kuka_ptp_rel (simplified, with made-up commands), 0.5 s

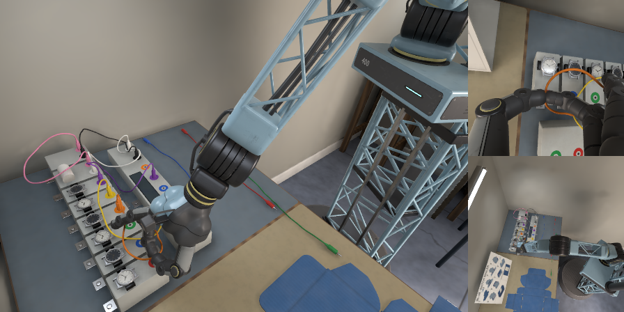R joints -41 61 -18 96 -31 -4 125, 805 334 98, 50 7 -86, 47 -85 21, 0, tips 0 -11 159, 30 101 174, 0 7 161, -30 100 174. Torso joints 694. Base. Camera 756 662 612, -22 -76 -61, -97 21 9

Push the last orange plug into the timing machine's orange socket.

GRIP(15.6)
SET_thumb({thumb_x 0.0, thumb_y -17.3, thumb_z 2.2})
SET_index({index_x 0.0, index_y 22.0, index_z -15.6})
SET_middle({middle_x 0.0, middle_y 21.9, middle_z 4.6})
SET_ring({ring_x 0.0, ring_y 22.8, ring_z -13.5})
